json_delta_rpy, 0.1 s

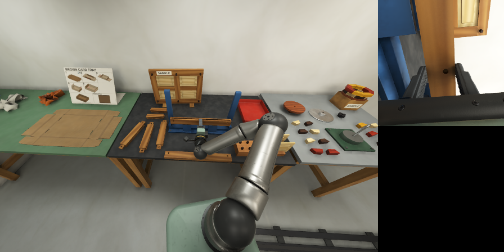R 581 -31 101, 98 -21 0, 0 0 100, 45. Base. Head -9 47. Camera 12 137 705, 67 -11 -73, -16 -99 0

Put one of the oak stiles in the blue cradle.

{"arm": {"position": {"x": -0.7, "y": -0.3, "z": -0.5}, "grip": 0.31}}
